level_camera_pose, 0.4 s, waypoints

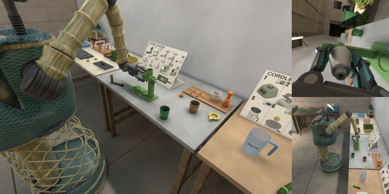R -1 436 901, 68 2 -74, 8 99 10, 56. Base. Camera 586, 2 56 83, 100 -3 0
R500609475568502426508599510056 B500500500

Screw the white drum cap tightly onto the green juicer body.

R500609475567502426556563553047
